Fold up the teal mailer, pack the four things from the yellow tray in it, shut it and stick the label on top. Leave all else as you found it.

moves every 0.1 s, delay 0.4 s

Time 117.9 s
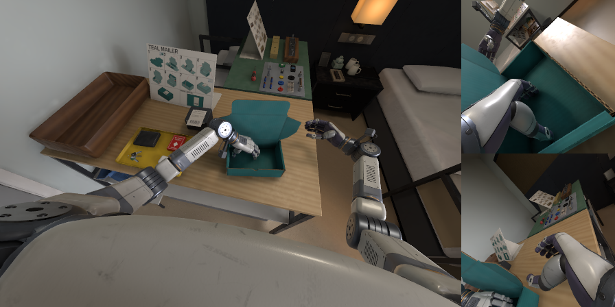C557 R589633367403517519519500598051t515514624i521579625m504580626r488581622l472583609e597620262 L519664350502600508400501509089t515505625i521401625m504401625r487401622l472401605e436621296 E511557

R493501534499487491500t500496500i500504500m500504500r500504500l500503500
R485498543499483488500 Lt499500500
R476500537499483487500t500495500i500504500m500504500r500504500l500504500
R465500523499483486500 L494520499
R461500509499485487500i499503500m500503500r500503500l501500500
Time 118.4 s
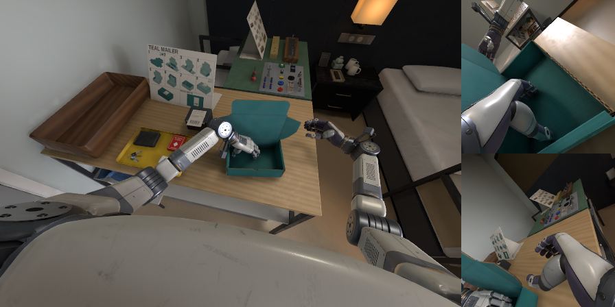C557 R588633374403523509509499600056t515512624i522582625m504582626r488583622l472585609e598614271 L519664350502600508400501509089t515505625i521401625m504401625r487401622l472401605e436621296 E511557

R466502494499490491500l500501500
R476502484500495496500r500501500 Lm501501501
R485502479500493498500
R489501480501487496500
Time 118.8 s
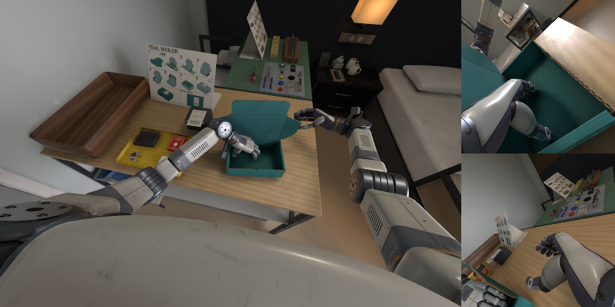C557 R577633380408537491490500599063t515508624i521586625m504586626r488586622l473588609e595599288 L519663350502600508400501509089t515505625i521401625m504401626r487401622l472401605e436621296 E511557

R488501484501482494500
R484502486501480493500t501498500
R478502486501480494500
R473502485502481495500i500499500m500499500r500499500l500499500 Lt499499499
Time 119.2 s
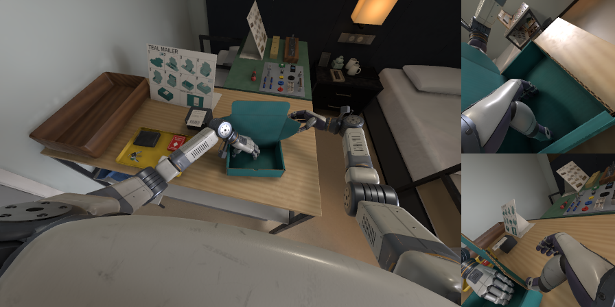C557 R570633372412543481479500598063t514508624i521586625m504587626r487587622l472589609e595607282 L519664350502600508400501509089t515505624i521401625m504401625r487401622l472401605e436621296 E511557

R471501490501487498500
R473500496500494500500t502502501i500496500m500496500r500496500l500496500
R481501500498499502500t503508500m500498499 Lt499499500
R490502501498502502500t503519499i500493500m500497499r500495500l500495500 Lt499499501
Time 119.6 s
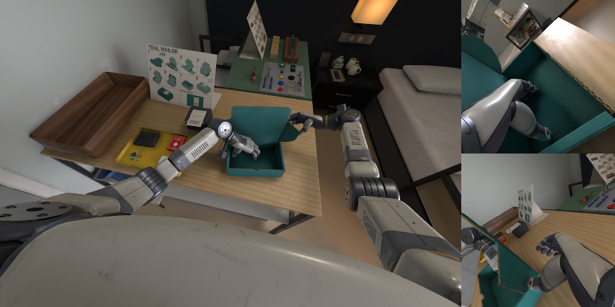C557 R562633364424551459452500588062t513509624i521586625m504586626r488587622l473589609e593604285 L519664350502600508400501509089t515506624i521401625m504401625r487401622l472401605e436621296 E511557

R495502502498503502500t504531495i500487499m500494499r500496500
R496502502499503502500t504532493i500485498m500492499r500496500l500496500
R496503503499505503500t502518496i500492499m500495500l500498500
R496503504498507504500t501507499i500490499m500493500r500491500l500491500
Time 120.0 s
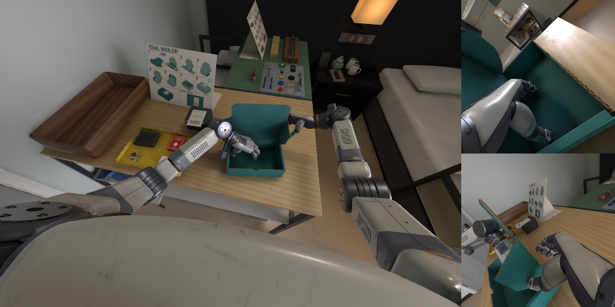C557 R556633362425549457450500587055t514513624i521582625m504584625r488583622l473585609e591606284 L519664350502600508400501509089t515505624i521401625m504401625r487401622l472401605e436621296 E511557

R497503503497510506500t500500501m500494500r500490500l500491500
R498503504497512507500t500501501m500494500r500491500l500491500
R498503503497513508500t500505499m500496500r500494500l500495500e500518479
R498504504497514509500t501508499m500497500r500496500l500496500
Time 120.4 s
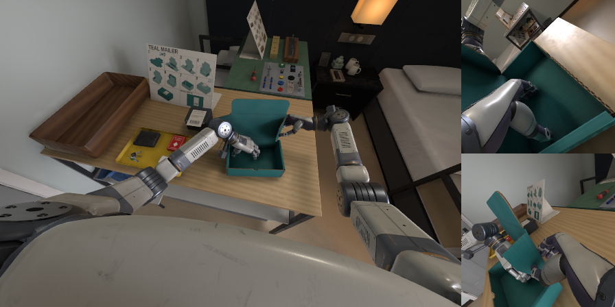C557 R554633362420546461457500590025t516533622i520571625m504575625r488576622l473577609e590610281 L519664350502600508400501509089t515505624i521401625m504401625r487401622l472401605e436621296 E511557

R498504504497515510500t501509498i500497500m500497500r500496500l500497500
R497504504497517510500i500496499m500497499l500497500 Lt499498500
R497504504497517510500t501507498i500494499m500496500r500497500l500497500
R497504504498517511500t501508498i500493498l500497500
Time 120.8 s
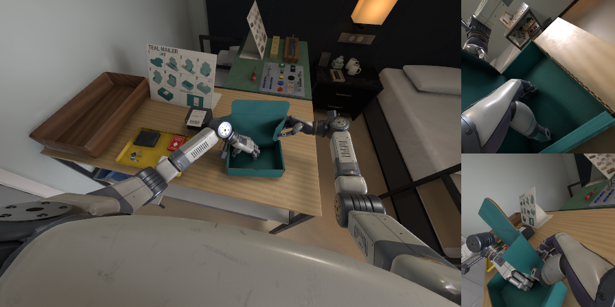C557 R554633363410535474472499596018t515534622i520566624m504569624r488568622l473570609e590615274 L519663350502600508400501509089t515505624i521401625m504401625r487401622l472401605e436621296 E511557

R498504505499515510500t501508498m500497500r500498500 Lt499498501
R499503504499513508500t501509498i500494499m500497500r500498500l500498500
R500503504500508505500t501509497i500493499m500496499r500497500l500498500
Rt501509497i500492498m500496499l500497500
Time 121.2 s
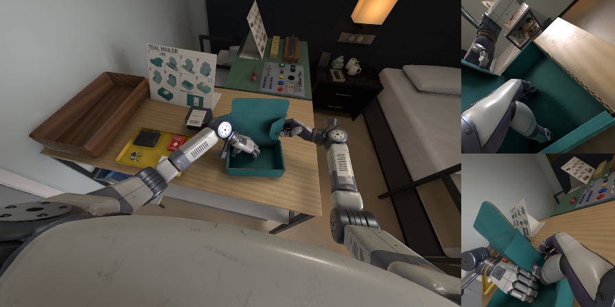C557 R553633364403522493493500600009t515539621i520562624m504565624r488564622l473566609e586623265 L519663350502600508400501509089t515505624i521401625m504401625r487401622l472401605e436621296 E511557

R500502504500501501500t501507498r500497500l500497500
Rt501504499i500495499m500499500
Rt501505498
Rt501506498i500494498m500499500r500498500l500498500 Lm502501501
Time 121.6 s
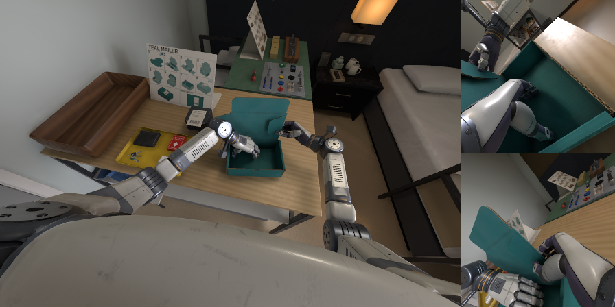C557 R552633364401517502502500600003t515543621i520560624m504561624r488562622l473564609e583626260 L519663350502600508400501509089t515505625i521401625m504401625r487401622l472401605e436621296 E511557

Rt501507498i500493498m500498500
hold
Rt501508498i500493498m500498500
Rt502512495i500491497m500497499
Rt502516493i499489496m500496498
Rt503517492i499488495m500496498
Rt503518492i499487495m500495498r500498499l499498500
Rt501509497i500493498m500497499r500499500l500499500 Lt500499500m502501502
Rt500499500i501500500m500500501r500501500l500501500
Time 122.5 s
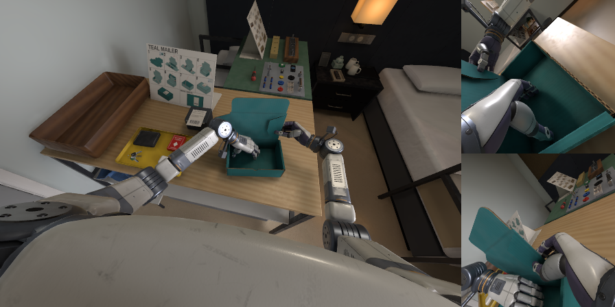C557 R553633364401517503503500600001t515543622i520559624m504559624r488558622l473559609e583627260 L519663350502600508400501509089t515505625i521401625m504401625r487401622l472401605e436621296 E511557

Rt500498500i501502500m500503500r500503500l501504500
Rt500496500i500504500m500505500r500505500l500506500 Lt500498500
Rt500490501i500508500m500508500r500510500l500509500
Rt500486502i500509501m500506501l499508500
Rt500485502i500505501m500504501
Rt500488501i500501501
R502502501499500496500t500489500i500501500m500503500r500502500l500503500 Lt499498500
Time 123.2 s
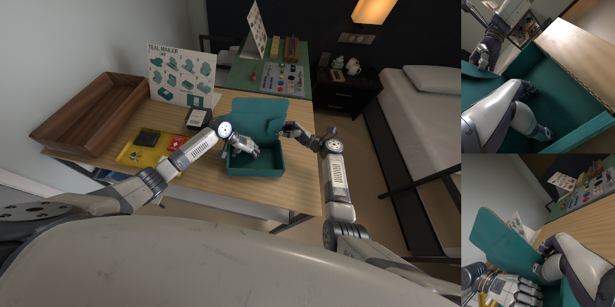C557 R553633364401516503503500600009t515539622i521562624m504563624r487562622l473564609e583627260 L519663350502600508400501509089t515505624i521401625m504401625r487401622l472401605e436621296 E511557

R508500498499499490500m500503500
R512499496499499487500t501492500i500505500m500505500r500505500l500505500
R512499497499499487500
R509501499499500489500t501493500i500506500m500506500r500506500l500506500
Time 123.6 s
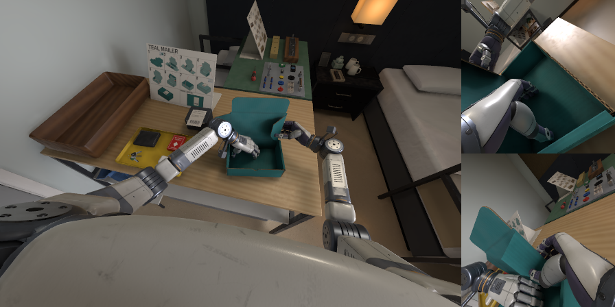C557 R553633364402518502502500600033t515520624i521569626m504568625r487570622l472571609e583626260 L519663350502600508400501509089t515505624i521401625m504401625r487401622l472401605e436621296 E511557

R507501503500500492500t500501500
R505501505500500494500t500501500i500506500m500506500r500506500l500506500 L495508498t499497501i500501501m501503501r500501500l500501500
R505501506500500495500 L497487496t499496501
R505501505499500495500t500498500i500506500m500506500r500506500l500506500 L499464494t500495501i500503501m501502500r500503500l500501501
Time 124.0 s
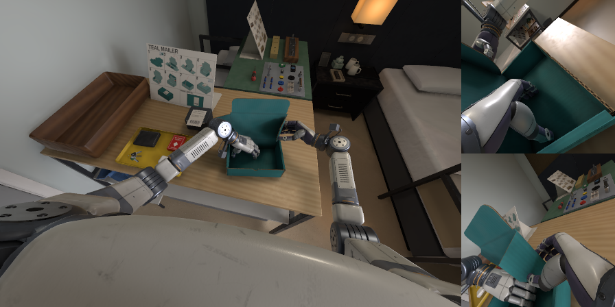C557 R557633362405532501501500600044t515513624i521573625m504573625r487574622l473576609e589625257 L519663350502600508400502509089t515505624i521401625m504401625r487401622l472401605e436621296 E511557

R505499503500500496500 L503444494t501490501i500506501m500502500
R505498500500500495500t500495500i500506500m500506500r500506500l500505500 L498440491t501482501i500510501m499503500r500503500l500502501
R505498500500500495500l500503500 L488445489500498500500t500502499i500501499m499502499l501500500
R508499502500500492500t500496500m500504500l500501500 L473458489500494500500t500501499i500498499r500502500l500502501
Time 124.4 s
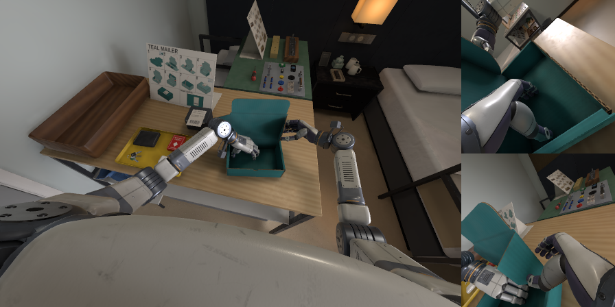C557 R559633362408540501502501600052t515513624i521580625m504580625r487581622l473583609e591624256 L518658347501600507400500509084t514501625i521403626m505403626r487402622l472402605e434620295 E511557

R514499504500500488500l500501500 L457477489499487500500t500510499i500497499m500502500
R524499502500500487500t500502500i500498500m500498500r500498500l500498500 L447493487498482500500t500501500m500501500r500502500l500503502
R535499497 L442501486499479499500t500503500i500502500m500503500
R538500493501497494500t500505500m500499500r500496500l500497500 L442502487499479499500t500498500i500501500m500500499r500503500l500503501e451501458
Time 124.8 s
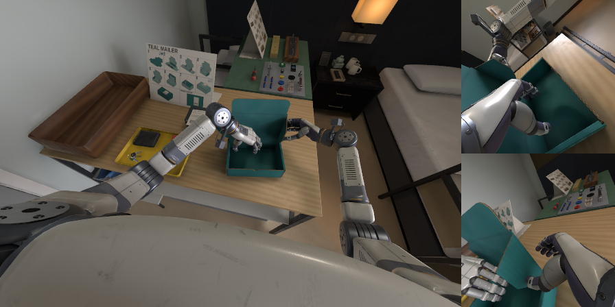C557 R561633363412547501502500600062t515508624i521586625m504585625r487586622l473588609e593623258 L514637344501600507400500507074t515495625i521407626m504405625r487405622l472403606e429617298 E511557

R534500493503493493500t500514499i500494500m500497500 L442503489499479500500t500490500i500504500m500502500e454497457
R526499494506488489500t500504500i500498500m500499500r500497500l500498500 L442503494499479500500t500497500i500502500r500503500e457493459
R520500493507486487500t500513499i500492500m500495500 L441504500499479500500t501487500i500508500m500506500e459489461
R516500490507485487500t500499500i500499500m500499500r500497500l500497500 L441504505499479499500t500501500i500501500m500501500r500502500l499499500e464486463
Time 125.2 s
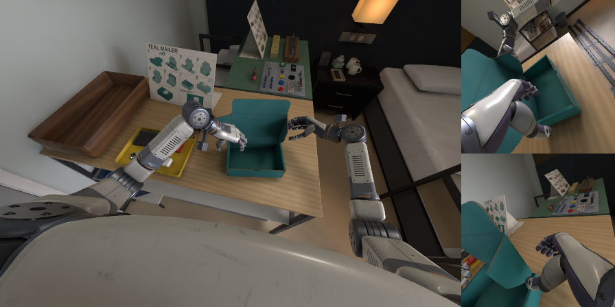C557 R573633363418557501501500600059t516510624i521584625m504584625r487584622l473586609e600619258 L493636339500600506402502481075t515498625i521408626m504407625r487407622l473408608e411617285 E511557

R513499487507485487500t500497500i500499500m500497500 L441503507499479500500t500495500i500504500m500502500e469485465
R510498484507485487500t499495501i500501500m500497500r500497499l500497500 L442503508499479500500t499506499i500499500m500502500r500502500l499500500
R507498482507485486500i500499500 L441503509499478500500
R504498481507485486500t500502500m500501500r500498500l500498500 L442504509499479500500t500504500i501500500m500503500r500503500l500501500
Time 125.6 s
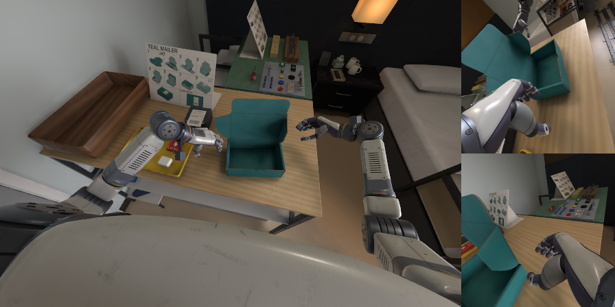C557 R581633360427568494486493599045t515520624i521579626m504581625r487582622l473584609e606614260 L474636337500600505409502458062t515489625i521413626m504410625r487410622l473410609e396613270 E511557

R501498481507485486500t501510499i500495499m500499500 L441504509499479500500t500501500l500501500
R500498481507485487500t500504500i500498500r500498500l500498500 L441504509499479500500t500496500i500501500m500501500r500503500l500502500e491494473
R499498481507485487500t501511498i500494499m500495499r500498500 L441504509499478500500t501490500i500504500m500502500
R500498481507485487500t500499500i500500501m500499500r500497500l500497500 L442503509499478500500t500496500i500502500r500502500l500502500
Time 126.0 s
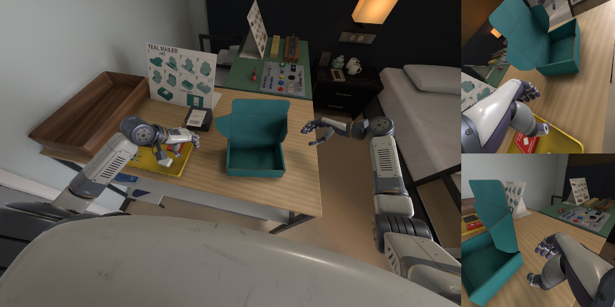C557 R586633353444582488463488592047t515516624i521578626m504579625r487578621l473580609e610612258 L449638341500600503427502432065t515493624i521413626m504413625r487412622l472411609e386608257 E511557

R499498481507485487500t500506499i500496500m500498500 L441503510500479500500t501488499i500508500m500505500
R499498481507486487500t499495501i500499500m500497501r500497500l500497500 L441503509500479500500t499500500i500501500m500501500r500502500l500502500
R499498481507485487500t500502500i500497499m500499500 L440504509499479500500t500503500i500501500m500502500r500502500
R499498480507485486500t500497501i500499500m500496500r500497500l500497500 L441503509499479500500t500505500i500499500m500502500r500503500l500502500
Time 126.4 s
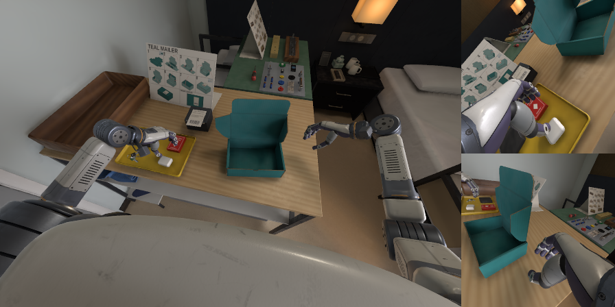C557 R587632346462591487444488582034t516525623i521573625m504576625r488576622l473578609e614610255 L427639344500600502449501414056t515486624i521416626m504415625r487415622l472413609e384606248 E511557

R499498480507485486500t500504500i500498500m500499500r500498500 L441503510499479500500t500503500i500501500m500502500
R499498481507485487500t501511498i500494499m500497499r500497500l500497500 L446503509499480500500t500497500m499500500r500502500l500502500
R499497481507485487500t500502500i500499500m500499500 L452503507499482500500t500492500i500504500m500501500
R499498484506488490500t501509498i500495499m500496499r500499500 L465502505500487500500t499500500i500501500
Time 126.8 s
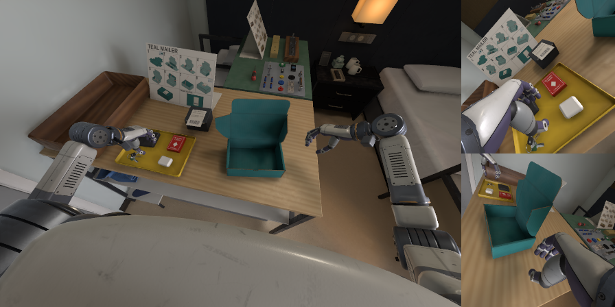C557 R587632339480598491428492568033t515524624i521571625m504574625r488573622l473575609e618609251 L404640347500600501474501403054t515487624i521418626m504417625r487417622l472415609e383605244 E511557

R499499491503493494500t499493501i500502501m500498501 L481501503t500502500
hold
Ri500503501 L501500501500500501500
hold
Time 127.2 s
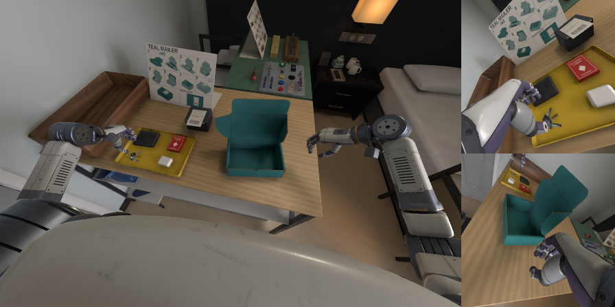C557 R587631332497600498416499555025t516530623i521568625m504572625r488570622l473572609e621607246 L387641349501600500495500400048t515483624i521420626m504418625r488419622l473417609e383605244 E511557

hold
hold
hold
hold
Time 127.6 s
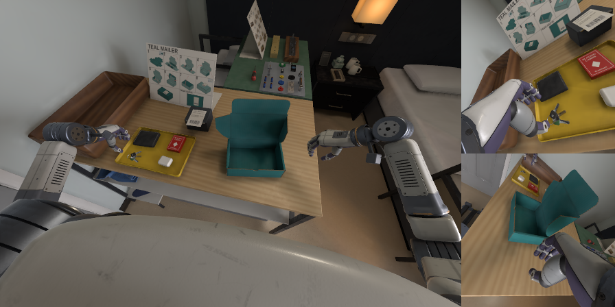C557 R587631331500600499414501551030t515525624i521569625m504570625r488570622l473572609e621606246 L384641350500600500499500400051t515486624i521420626m504419625r488419622l473417609e383605245 E511557

R500500499 L500500499
R500499497 L500499498
R500498497
hold
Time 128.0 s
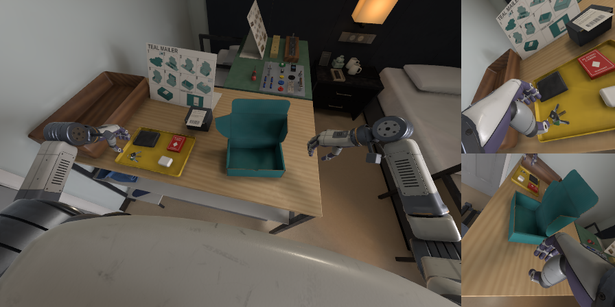C557 R587631331500600499414501551030t515524624i521570625m504570626r488570622l473572609e621606246 L384641350500600500499500400052t515486624i521420626m504419625r488419622l473417609e383605245 E511557

hold
hold
hold
Lt500504501i499495501m500506498r500502499
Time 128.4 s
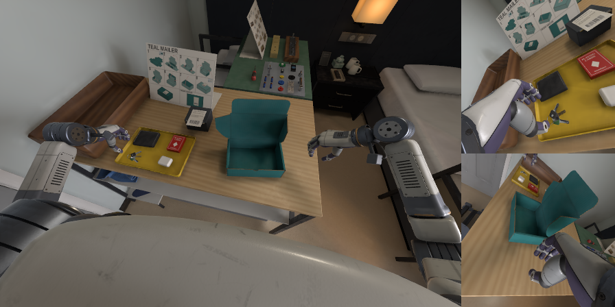C557 R587630330500600499414500551030t515524624i521570625m504570626r488570622l473572609e622606245 L384641349500600500499500400052t515486624i521420626m504419625r488419622l473417609e383605244 E511557

Lt500512501i497487501m500521487r500517493l501509500
Lt500520500i495481500m501533468r501537474l504531491
Lt500521498i495481497m502528459r502537456l507543470
Lt500515498i497487497m502516467r501523454l505533455
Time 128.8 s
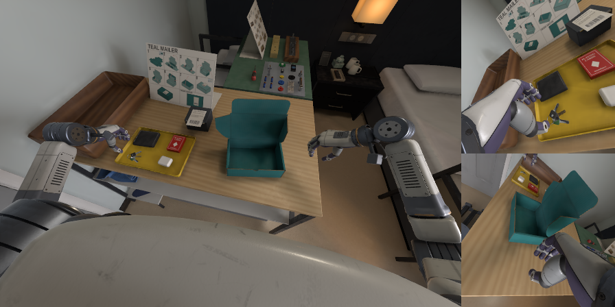C557 R587630330500600499414500551030t515524624i521570625m504570626r488570622l473572609e622606245 L384641349500600500499500400052t515487624i521419626m504420625r488419622l473417609e383605244 E511557

Ll502513460
Lm500502493l500502481
Lm500501494r500499497l501500496
Lt500497501i499501500r500500498l500500497
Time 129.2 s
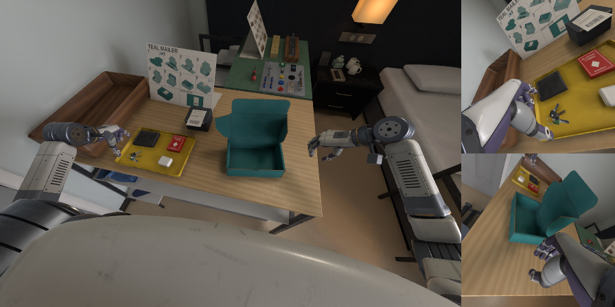C557 R587630330500600499414500551030t515524624i521570625m504570626r488570622l473572609e622606245 L384641349500600500499500400068t515509624i516399625m506455584r489460579l479460582e383605244 E511557

L500503500t500498501i499503501l501500498
L500506500t500495501i500504501l500499497
L500508500t500494501i500507502
L500508500500499500500t500489503i500512503m500500498r500499498l500499498
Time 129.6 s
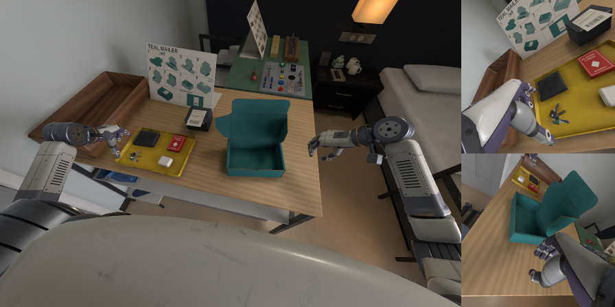C557 R587630330500600499414500551030t515524624i521570625m504570626r488570622l473572609e622606245 L384641349500600500499500400070t515511623i515395624m506457574r490460567l479462561e383605244 E511557

L499508500t500493502i500508502m500499500r500500499l500500499
L499508500t500484502i500516502m500500497r500500497l500500498
L499507500t500502498i500498498m500500501r500500501l500500501
L500508500t500499498i500496498
